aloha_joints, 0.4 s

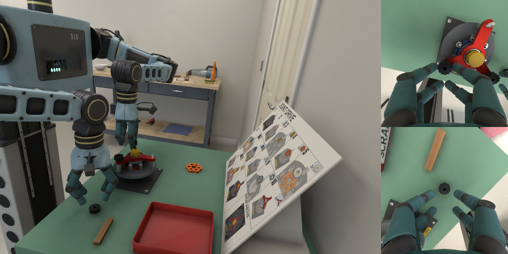R joints 79 62 -104 131 -110 76 37, 335 -193 44, 0 0 -100, -81 -59 0, 33, tips 19 -25 131, 19 25 131, -19 24 131, -19 -24 131. L joints 72 22 -87 119 -106 94 25, 318 5 99, 0 0 -100, 31 -95 0, 25, tips 18 21 131, 19 -20 131, -19 -8 127, -19 8 128. Torso joints 735. Base. Camera 647 -584 403, -20 92 -34, 97 24 9
[1.260, 0.379, -1.522, 2.080, -1.855, 1.649, 0.430, 0.22, 0.018, 0.021, 0.131, 0.019, -0.020, 0.131, -0.019, -0.008, 0.127, -0.019, 0.008, 0.128, 1.376, 1.078, -1.807, 2.293, -1.918, 1.331, 0.640, 0.30, 0.019, -0.025, 0.131, 0.019, 0.025, 0.131, -0.019, 0.024, 0.131, -0.019, -0.024, 0.131, 0.735, 0.000, 0.000, 0.000]

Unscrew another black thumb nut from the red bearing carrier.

[1.355, 0.452, -1.596, 2.116, -1.798, 1.570, -0.745, 0.26, 0.018, 0.023, 0.131, 0.019, -0.022, 0.131, -0.019, -0.019, 0.130, -0.019, 0.020, 0.130, 1.376, 1.078, -1.807, 2.292, -1.918, 1.331, 0.640, 0.30, 0.019, -0.025, 0.131, 0.019, 0.025, 0.131, -0.019, 0.024, 0.131, -0.019, -0.023, 0.131, 0.735, 0.000, 0.000, 0.000]
